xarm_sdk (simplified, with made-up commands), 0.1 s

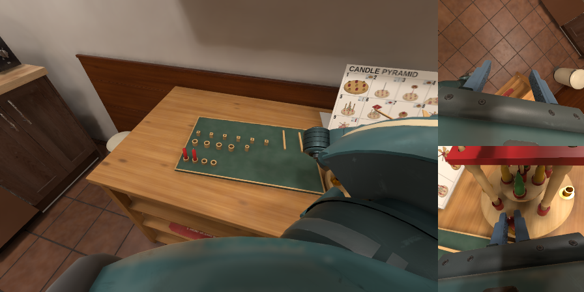R 147 -566 109, -34 -69 -64, -90 44 1, 13. L 485 273 343, 11 40 -91, 96 -27 0, 70. Base. Head -34 46. Camera 96 -45 551, 57 -39 -72, -56 -83 0
right.set_servo_cartesian([146.7, -565.8, 108.6, 179.4, -50.0, -115.5])
right.set_gripper_position(99)
left.set_servo_cartesian([485.4, 273.4, 342.9, 179.8, -24.5, 74.3])
left.set_gripper_position(537)
base.move(0.0, 0.0, 0.0)
head.move(-34.3, 45.9)

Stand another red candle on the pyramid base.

right.set_servo_cartesian([146.2, -568.2, 104.1, 180.4, -49.1, -116.3])
right.set_gripper_position(76)
left.set_servo_cartesian([485.2, 273.3, 343.1, 179.8, -24.5, 74.3])
base.move(-0.1, -0.1, 0.0)
